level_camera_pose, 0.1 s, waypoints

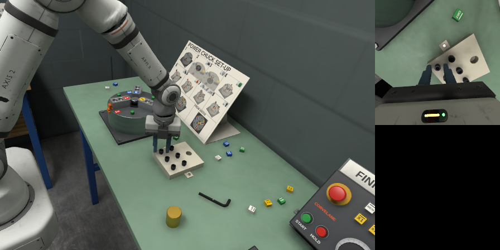R -21 570 652, 0 100 0, 100 0 5, 30. Base. Camera 1474, 7 58 81, 99 -12 0
R495643413500600500600500505030 B500500500

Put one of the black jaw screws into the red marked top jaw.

hold
